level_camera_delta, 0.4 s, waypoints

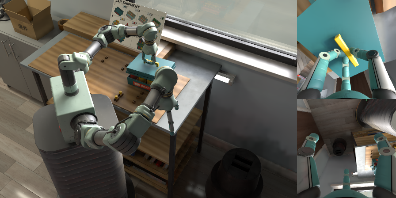R 48 1066 918, 0 100 0, -32 0 95, 142, tips 0 -82 147, 71 41 147, -71 41 147. L -14 1289 1567, 2 100 3, 46 -3 89, 7, tips 0 17 145, 5 -7 142, -6 -7 142. Base. Camera 2340, -2 72 70, 100 2 0

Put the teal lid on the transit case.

R500500500500500500500 L498513499507503496509t500473483i480518481m522516480 B500500500
